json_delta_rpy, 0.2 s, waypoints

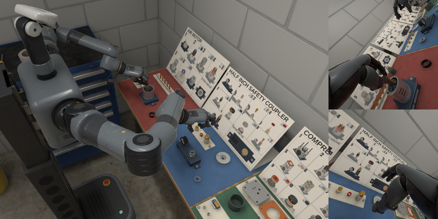R 555 -286 998, 33 -8 -94, 90 -26 34, 78, tips 17 -1 123, 28 94 125, 6 94 125, -13 40 67. L 501 157 949, 47 -6 -88, -68 61 -40, 0, tips 19 -48 120, 25 -61 123, 6 -44 75, -13 -40 67. Base. Camera 28 -845 1861, 36 60 -71, 86 -52 0

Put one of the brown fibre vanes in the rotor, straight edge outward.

{"right": {"position": {"x": -0.3, "y": 0.7, "z": 0.3}, "rotation": {"roll": 0.5, "pitch": -0.1, "yaw": 0.8}, "thumb": {"thumb_x": 0.0, "thumb_y": -0.5, "thumb_z": 0.0}, "index": {"index_x": 0.1, "index_y": 0.1, "index_z": 0.0}, "middle": {"middle_x": 0.0, "middle_y": 0.2, "middle_z": 0.0}, "ring": {"ring_x": -0.2, "ring_y": 0.0, "ring_z": 0.1}}, "left": {"position": {"x": -1.2, "y": 1.7, "z": -5.0}, "rotation": {"roll": -1.5, "pitch": 0.1, "yaw": -0.1}, "thumb": {"thumb_x": 2.9, "thumb_y": -6.9, "thumb_z": -3.2}, "index": {"index_x": -1.3, "index_y": 8.2, "index_z": -2.8}, "middle": {"middle_x": 0.0, "middle_y": 0.0, "middle_z": 0.1}, "ring": {"ring_x": -0.2, "ring_y": 0.0, "ring_z": -0.6}}}
